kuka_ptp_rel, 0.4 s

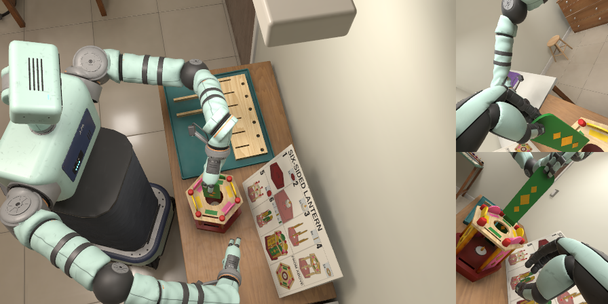R joints 103 45 -133 57 -136 -74 -89, 585 -163 199, -3 32 -95, 7 94 32, 25, tips 13 21 104, 18 58 105, 3 59 105. L joints 82 32 -39 87 122 -100 13, 486 -22 352, 0 -3 -100, -8 100 -3, 0, tips 13 -31 104, 20 -44 106, 6 -44 105. Torso joints 268. Base. Camera 601 -368 1439, -7 38 -92, 97 23 2

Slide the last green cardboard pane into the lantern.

R: PTP_REL {A1 0.03, A2 0.01, A3 -0.01, A4 0.07, A5 -0.02, A6 0.06, A7 -0.03}
R: GRIP(25.4)
L: PTP_REL {A1 0.61, A2 -6.01, A3 -1.66, A4 -5.18, A5 -4.37, A6 2.54, A7 -3.20}
